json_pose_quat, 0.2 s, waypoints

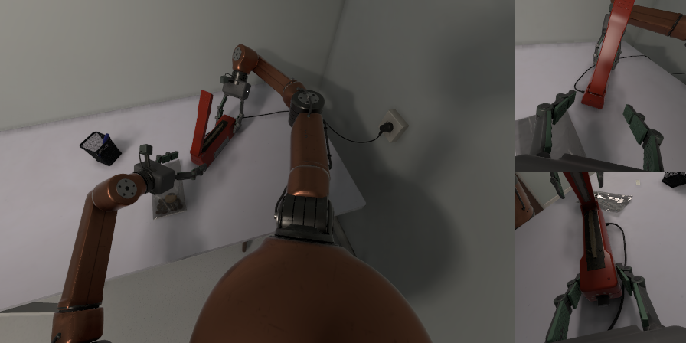R 419 -682 37, 16 67 -73, 97 -23 0, 70. L 478 -440 101, -21 -78 -59, -97 25 1, 105. Camera 165 -69 734, 10 -51 -85, -98 -20 0
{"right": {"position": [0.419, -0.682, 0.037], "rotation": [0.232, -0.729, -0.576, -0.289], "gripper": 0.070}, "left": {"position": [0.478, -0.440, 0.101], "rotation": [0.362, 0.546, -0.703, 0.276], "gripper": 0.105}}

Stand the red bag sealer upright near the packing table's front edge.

{"right": {"position": [0.419, -0.679, 0.037], "rotation": [0.235, -0.721, -0.584, -0.290], "gripper": 0.060}, "left": {"position": [0.477, -0.444, 0.098], "rotation": [0.361, 0.546, -0.703, 0.277]}}
